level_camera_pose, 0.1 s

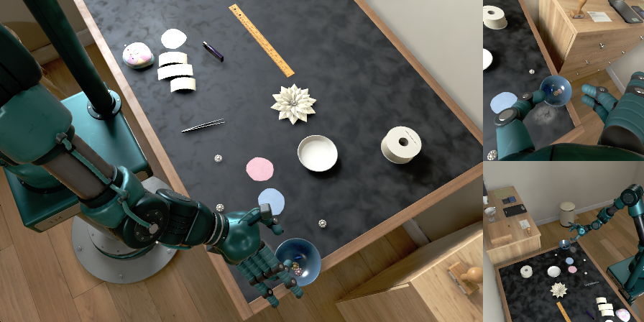R 79 788 142, 80 59 -10, 8 -27 -96, 59, tips 0 -39 136, 35 102 129, 12 37 138, -12 39 139, -35 97 134. Camera 962, 0 92 38, 100 0 0
R520697286580559490508473404059t500500500i500500500m500500500r500500500l500500500

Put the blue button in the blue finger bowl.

R518695286580559490508473404076t500489508i500499500m500510508r500507506l500502498
